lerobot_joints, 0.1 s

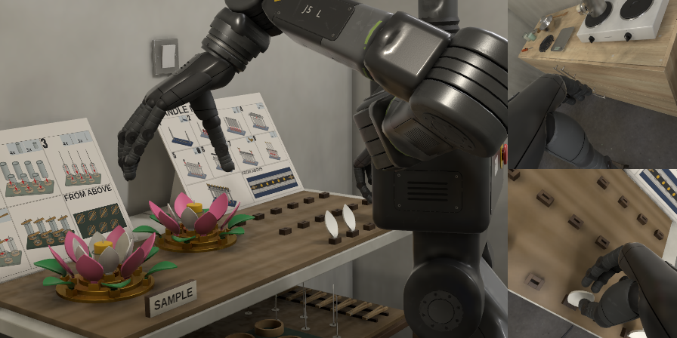R joints 86 123 -98 125 76 -59 25, 198 -516 73, -25 9 -96, 91 -32 -27, 15, tips 15 32 125, 24 62 126, 6 62 126, -10 40 66, -22 40 59. L joints 66 118 -29 137 96 -86 57, 242 423 317, 0 0 -100, -87 -50 0, 96, tips 15 12 123, 21 -106 124, 4 -106 125, -13 -107 122, -28 -104 102. Torso joints 320. Base. Camera -193 1332 504, 34 -92 -19, -94 -34 -3
{"right_j1.pos": 86.2, "right_j2.pos": 123.2, "right_j3.pos": -98.1, "right_j4.pos": 125.4, "right_j5.pos": 76.2, "right_j6.pos": -58.8, "right_j7.pos": 25.2, "right_grip.pos": 15, "right_thumb_x.pos": 15.4, "right_thumb_y.pos": 32.1, "right_thumb_z.pos": 124.5, "right_index_x.pos": 23.9, "right_index_y.pos": 61.7, "right_index_z.pos": 126.0, "right_middle_x.pos": 6.0, "right_middle_y.pos": 62.0, "right_middle_z.pos": 125.6, "right_ring_x.pos": -9.9, "right_ring_y.pos": 39.9, "right_ring_z.pos": 66.2, "right_little_x.pos": -21.8, "right_little_y.pos": 39.6, "right_little_z.pos": 59.4, "left_j1.pos": 66.4, "left_j2.pos": 118.5, "left_j3.pos": -29.2, "left_j4.pos": 137.1, "left_j5.pos": 95.7, "left_j6.pos": -85.8, "left_j7.pos": 56.8, "left_grip.pos": 100, "left_thumb_x.pos": 15.1, "left_thumb_y.pos": 12.0, "left_thumb_z.pos": 123.1, "left_index_x.pos": 21.1, "left_index_y.pos": -105.7, "left_index_z.pos": 124.2, "left_middle_x.pos": 4.0, "left_middle_y.pos": -106.2, "left_middle_z.pos": 125.3, "left_ring_x.pos": -12.5, "left_ring_y.pos": -106.9, "left_ring_z.pos": 121.5, "left_little_x.pos": -28.1, "left_little_y.pos": -104.4, "left_little_z.pos": 102.2, "t1.pos": 320.2, "forward.pos": 0.0, "left.pos": 0.0, "turn_left.pos": 0.0}

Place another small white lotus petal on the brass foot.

{"right_j1.pos": 85.7, "right_j2.pos": 123.4, "right_j3.pos": -100.3, "right_j4.pos": 125.4, "right_j5.pos": 74.5, "right_j6.pos": -56.5, "right_j7.pos": 25.7, "right_grip.pos": 15, "right_thumb_x.pos": 15.4, "right_thumb_y.pos": 31.6, "right_thumb_z.pos": 124.5, "right_index_x.pos": 23.9, "right_index_y.pos": 61.7, "right_index_z.pos": 126.0, "right_middle_x.pos": 5.9, "right_middle_y.pos": 61.9, "right_middle_z.pos": 125.6, "right_ring_x.pos": -9.9, "right_ring_y.pos": 39.8, "right_ring_z.pos": 66.2, "right_little_x.pos": -21.7, "right_little_y.pos": 39.6, "right_little_z.pos": 59.5, "left_j1.pos": 66.3, "left_j2.pos": 118.4, "left_j3.pos": -29.2, "left_j4.pos": 137.1, "left_j5.pos": 95.7, "left_j6.pos": -85.8, "left_j7.pos": 56.9, "left_grip.pos": 100, "left_thumb_x.pos": 15.1, "left_thumb_y.pos": 12.0, "left_thumb_z.pos": 123.1, "left_index_x.pos": 21.1, "left_index_y.pos": -105.7, "left_index_z.pos": 124.2, "left_middle_x.pos": 4.0, "left_middle_y.pos": -106.2, "left_middle_z.pos": 125.3, "left_ring_x.pos": -12.5, "left_ring_y.pos": -106.9, "left_ring_z.pos": 121.5, "left_little_x.pos": -28.1, "left_little_y.pos": -104.4, "left_little_z.pos": 102.2, "t1.pos": 320.2, "forward.pos": 0.0, "left.pos": -0.2, "turn_left.pos": 0.0}
